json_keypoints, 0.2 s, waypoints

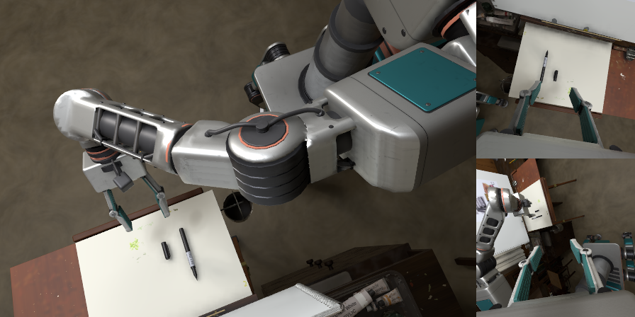R 467 -118 1167, 10 66 -74, -5 -74 -67, 70. L 648 256 952, 0 60 -80, 100 0 0, 70. Camera 490 405 1788, -8 -22 -97, -93 36 -1
{"right": {"points": [455.2, -197.8, 1255.9, 469.5, -84.9, 1196.9, 465.1, -151.7, 1136.7]}, "left": {"points": [648.1, 184.0, 1048.6, 692.9, 255.9, 952.5, 603.2, 255.7, 952.3]}}

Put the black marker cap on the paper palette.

{"left": {"points": [648.3, 165.3, 1065.5, 692.7, 237.5, 969.4, 603.0, 237.1, 969.5]}}
